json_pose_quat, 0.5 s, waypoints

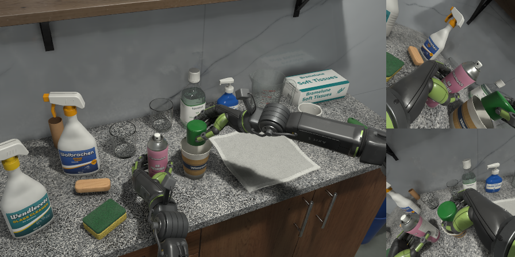R 676 137 162, 8 80 -60, 100 -9 1, 49, tips 16 15 124, 21 79 125, 3 80 125, -12 75 121, -27 74 109. L 638 255 101, 87 -48 -12, -49 -87 -1, 49, tips 15 -15 124, 22 -78 125, 5 -79 125, -13 -80 121, -27 -76 109. Camera -87 348 775, 77 -20 -61, -22 -97 4
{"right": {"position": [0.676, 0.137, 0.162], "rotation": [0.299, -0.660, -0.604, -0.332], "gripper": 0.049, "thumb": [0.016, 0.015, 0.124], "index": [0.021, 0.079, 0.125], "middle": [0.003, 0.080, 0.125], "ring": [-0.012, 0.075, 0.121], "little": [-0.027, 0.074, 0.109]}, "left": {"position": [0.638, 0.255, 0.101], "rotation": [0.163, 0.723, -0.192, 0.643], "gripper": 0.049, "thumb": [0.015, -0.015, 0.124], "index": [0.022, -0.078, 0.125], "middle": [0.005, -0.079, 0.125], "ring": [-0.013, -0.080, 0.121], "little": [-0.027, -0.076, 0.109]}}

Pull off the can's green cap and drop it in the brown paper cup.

{"right": {"position": [0.676, 0.138, 0.155], "rotation": [0.298, -0.661, -0.604, -0.332], "gripper": 0.035, "thumb": [0.017, 0.062, 0.106], "index": [0.020, 0.051, 0.118], "middle": [0.005, 0.063, 0.121], "ring": [-0.012, 0.069, 0.120]}, "left": {"position": [0.638, 0.256, 0.098], "gripper": 0.034, "thumb": [0.019, -0.063, 0.105], "index": [0.021, -0.053, 0.119], "middle": [0.004, -0.062, 0.121], "ring": [-0.013, -0.073, 0.120], "little": [-0.027, -0.074, 0.109]}}
